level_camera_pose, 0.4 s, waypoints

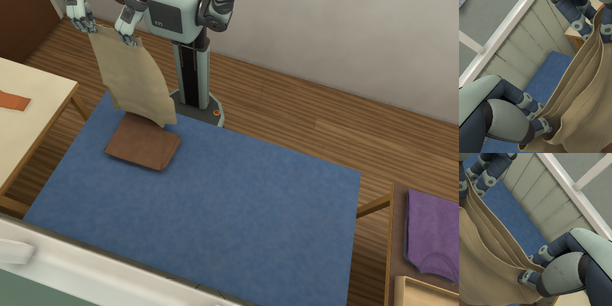R -391 647 728, 16 98 10, -7 11 -99, 0, tips 13 31 104, 18 43 106, 4 43 106, -11 39 102. L -273 649 691, -7 98 16, 53 -10 84, 0, tips 13 -30 105, 18 -42 106, 4 -42 106, -11 -39 102. Base. Camera 1175, 7 91 42, 100 -7 0
R402662432516598510493511401000t500500500i500500500m500500500r500500500 L432662423493598516553490584000t500500500i500500500m500500500r500500500 B500500500

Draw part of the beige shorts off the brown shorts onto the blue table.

Rt506540475i496473485m500486492 L432662423493598516552489585000t507460475i497524486m500513492
